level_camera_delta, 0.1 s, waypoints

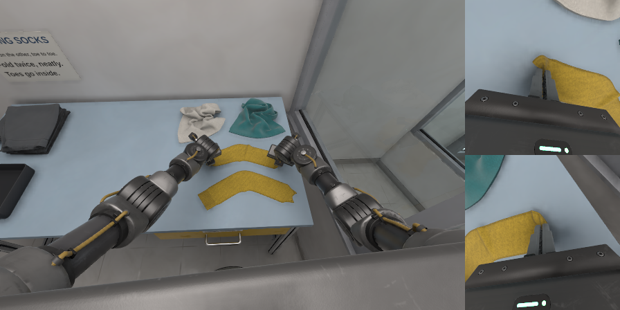R 204 799 513, 6 92 39, 92 11 -38, 2. L -111 799 516, -9 92 39, 88 -11 46, 4. Base. Head -6 56. Camera 1623, 0 83 56, 100 0 0

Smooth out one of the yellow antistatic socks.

R501493499500501499501 L499493499503502497496 B500500500 E499499
